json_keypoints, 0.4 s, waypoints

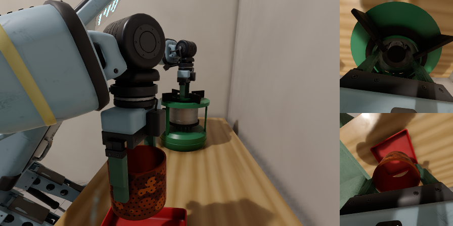R 353 -480 180, 0 -1 -100, 52 85 -1, 96. L 607 6 217, 0 0 -100, 51 86 0, 90. Base. Camera 334 -757 361, 25 93 -26, 97 -26 1
{"right": {"points": [352.9, -479.8, 300.1, 322.4, -529.8, 180.4, 382.7, -431.0, 179.8]}, "left": {"points": [606.7, 5.7, 336.7, 635.0, 53.1, 216.7, 578.3, -41.5, 216.7]}, "base": [0.0, 0.0, 0.000]}

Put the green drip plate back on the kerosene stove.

{"right": {"points": [352.9, -481.3, 285.4, 325.0, -527.2, 165.7, 380.2, -436.7, 165.1]}, "left": {"points": [606.9, 5.7, 336.2, 632.0, 48.5, 216.0, 579.6, -37.2, 216.5]}, "base": [-0.1, 0.0, 0.000]}
